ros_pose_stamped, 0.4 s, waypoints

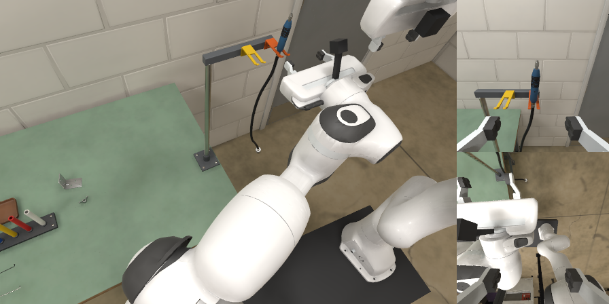R 320 -203 720, 0 0 -100, 0 -100 0, 80. L 433 -111 598, 100 7 0, 7 -100 0, 80. Camera 16 313 1070, 45 -27 -85, -40 -91 7
right_pose: {position: {x: 0.3202, y: -0.2035, z: 0.7199}, orientation: {x: 1.000, y: 0.000, z: 0.000, w: 0.000}}
right_gripper: {position: 0.0800}
left_pose: {position: {x: 0.4328, y: -0.1107, z: 0.5985}, orientation: {x: -0.707, y: -0.024, z: -0.707, w: 0.022}}
left_gripper: {position: 0.0800}

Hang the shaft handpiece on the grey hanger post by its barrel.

finished: true
